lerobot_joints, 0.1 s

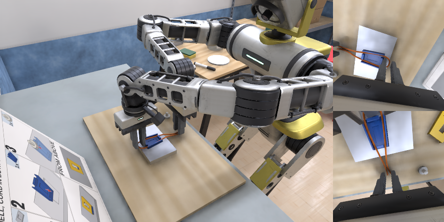R joints 98 19 -96 108 -84 85 -97, 365 -16 35, 0 0 -100, 8 -100 0, 16. L joints 101 5 -104 67 105 -83 158, 507 -4 43, 0 0 -100, 99 15 0, 13. Torso joints 276. Base. Camera 667 510 555, -35 -72 -60, -90 44 -1
{"right_j1.pos": 97.9, "right_j2.pos": 19.4, "right_j3.pos": -95.7, "right_j4.pos": 108.0, "right_j5.pos": -83.8, "right_j6.pos": 84.9, "right_j7.pos": -96.6, "right_grip.pos": 15, "left_j1.pos": 101.2, "left_j2.pos": 5.4, "left_j3.pos": -104.0, "left_j4.pos": 67.0, "left_j5.pos": 105.1, "left_j6.pos": -82.9, "left_j7.pos": 158.1, "left_grip.pos": 12, "t1.pos": 275.9, "forward.pos": 0.0, "left.pos": 0.0, "turn_left.pos": 0.0}

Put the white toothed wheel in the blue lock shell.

{"right_j1.pos": 100.7, "right_j2.pos": 21.7, "right_j3.pos": -93.0, "right_j4.pos": 109.0, "right_j5.pos": -80.4, "right_j6.pos": 87.8, "right_j7.pos": -97.7, "right_grip.pos": 14, "left_j1.pos": 103.9, "left_j2.pos": 7.9, "left_j3.pos": -102.1, "left_j4.pos": 69.3, "left_j5.pos": 106.2, "left_j6.pos": -85.6, "left_j7.pos": 158.2, "left_grip.pos": 12, "t1.pos": 275.9, "forward.pos": -0.1, "left.pos": 0.0, "turn_left.pos": 0.0}
